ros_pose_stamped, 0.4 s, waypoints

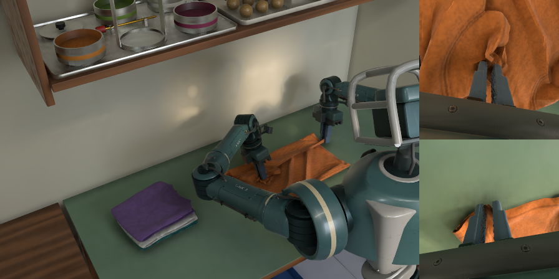R 593 -214 23, -19 12 -98, -98 -14 17, 12. L 503 97 28, -19 -21 -96, -97 -12 22, 8. Base. Camera -566 680 1075, 75 -28 -59, -38 -93 -4
right_pose: {position: {x: 0.5930, y: -0.2143, z: 0.0231}, orientation: {x: 0.748, y: -0.654, z: -0.109, w: 0.018}}
right_gripper: {position: 0.0116}
left_pose: {position: {x: 0.5033, y: 0.0970, z: 0.0276}, orientation: {x: 0.750, y: -0.646, z: -0.001, w: 0.143}}
left_gripper: {position: 0.0082}
base: {forward: 0.0000, left: 0.0000, turn_left: 0.000}

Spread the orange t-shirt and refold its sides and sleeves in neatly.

right_pose: {position: {x: 0.5674, y: -0.2181, z: 0.0296}, orientation: {x: 0.748, y: -0.654, z: -0.106, w: 0.016}}
right_gripper: {position: 0.0142}
left_pose: {position: {x: 0.4657, y: 0.0922, z: 0.0341}, orientation: {x: 0.750, y: -0.647, z: 0.000, w: 0.141}}
left_gripper: {position: 0.0145}
